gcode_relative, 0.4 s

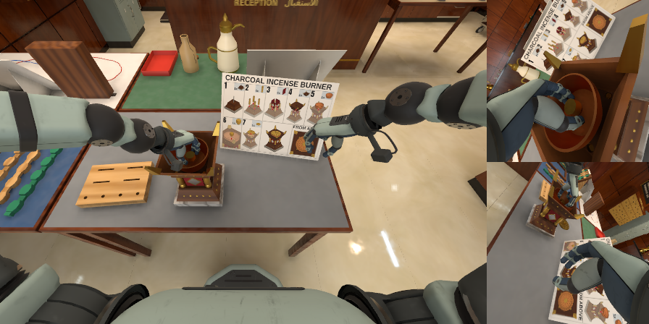R 427 -192 270, -1 -1 -100, 50 86 -1, 26, tips 13 20 104, 20 58 105, 6 58 105, -8 34 55. L 465 163 194, 0 1 -100, -89 46 1, 32, tips 13 -16 105, 20 -62 106, 5 -61 105, -9 -34 55. Base. Head 0 55. Camera 125 1 657, 57 0 -82, 0 -100 0

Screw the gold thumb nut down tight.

T1 G91 G1 X0.3 Y-1.0 Z-0.3 A0.0 B0.0 C0.0 S26.0
T2 G91 G1 X0.3 Y-0.1 Z0.3 A-0.3 B-0.6 C26.4 S7.9
T2 M100 (thumb) 0.1 -5.5 -0.1
T2 M100 (index) -1.0 6.7 0.0
T2 M100 (middle) 0.0 5.2 0.0
